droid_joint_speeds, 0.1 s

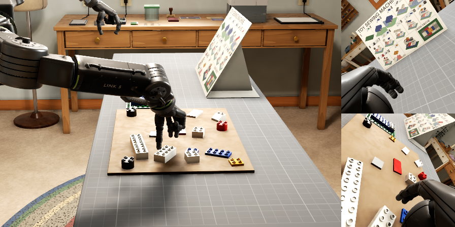R joints 99 85 -113 93 120 -51 -54, 465 -427 58, 0 0 -100, 67 74 0, 77, tips 12 -5 105, 20 82 106, 5 86 106, -8 34 55, -18 33 50. L joints 122 81 -110 119 77 -68 41, 483 339 203, 0 0 -100, -100 1 0, 44, tips 13 -11 104, 20 -67 105, 5 -67 105, -9 -34 55, -18 -32 50. Torso joints 645. Base. Camera 75 -1644 565, 30 90 -32, 95 -31 0

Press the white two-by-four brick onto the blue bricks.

[-0.15, -0.06, -0.04, -0.06, 0.08, 0.17, -0.11, 0.13, 0.000, 0.000, 0.000, -0.001, -0.018, 0.000, 0.000, -0.024, 0.000, 0.000, 0.000, 0.000, 0.000, 0.000, 0.000, 0.00, 0.00, 0.00, -0.01, 0.00, 0.00, 0.00, 0.46, 0.000, 0.000, 0.000, 0.000, 0.000, 0.000, 0.000, 0.000, 0.000, 0.000, 0.000, 0.000, 0.000, 0.000, 0.000, 0.000, 0.000, 0.000, 0.00]
